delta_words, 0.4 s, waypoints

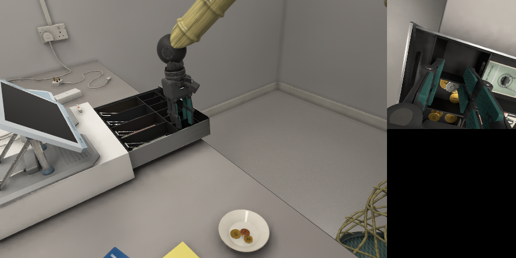R -72 446 777, 4 100 -5, -83 0 -56, 36. Camera 527, -4 53 85, 100 8 0

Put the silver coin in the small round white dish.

R left 8 near 7 tipnear 2 tipleft 2 close 22
